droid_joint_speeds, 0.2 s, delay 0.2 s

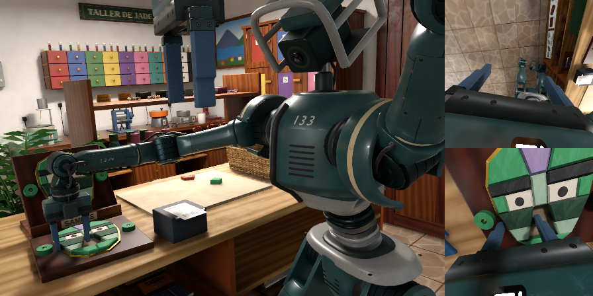R joints 74 35 -69 58 -107 93 97, 595 -305 40, 0 0 -100, -97 -23 0, 63. L joints -27 142 58 82 134 -109 37, 409 252 423, 0 0 -100, 0 -100 0, 110. Torso joints 377. Base. Camera 522 657 438, -35 -92 -19, -93 36 -5

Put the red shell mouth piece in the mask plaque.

[0.00, 0.50, 0.11, 0.59, 0.12, 0.21, 0.32, 0.42, 0.00, 0.00, 0.00, 0.00, 0.00, 0.00, 0.00, 0.00, 0.000, 0.000, 0.000, 0.00]
